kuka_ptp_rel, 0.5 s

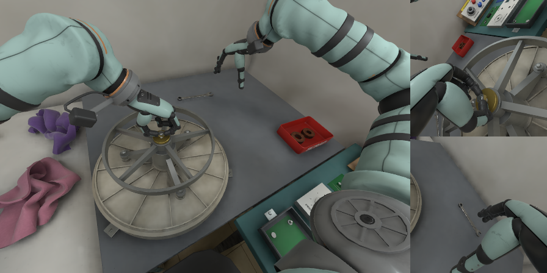R joints 68 95 -30 112 115 -88 57, 512 -334 207, -1 0 -100, 99 17 -1, 81, tips 13 -11 103, 20 89 104, 6 89 105. L joints 97 30 -55 95 126 -86 6, 424 -101 152, 0 0 -100, 23 97 0, 3, tips 15 -27 90, 16 -48 92, 5 -36 57. Torso joints 172. Base. Head -30 38. Camera 181 -44 434, 53 -39 -75, -48 -87 11

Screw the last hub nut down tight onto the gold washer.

R: PTP_REL {A1 0.18, A2 0.19, A3 0.10, A4 0.09, A5 0.24, A6 -0.13, A7 0.08}
L: PTP_REL {A1 2.78, A2 5.25, A3 -4.37, A4 10.41, A5 -16.19, A6 9.04, A7 27.53}
L: GRIP(12.6)
L: SET_thumb({thumb_x -0.8, thumb_y 6.0, thumb_z 0.6})
L: SET_index({index_x -2.0, index_y -8.9, index_z -0.2})
L: SET_middle({middle_x 0.0, middle_y 0.0, middle_z 1.9})
SET_torso({t1 -1.0})
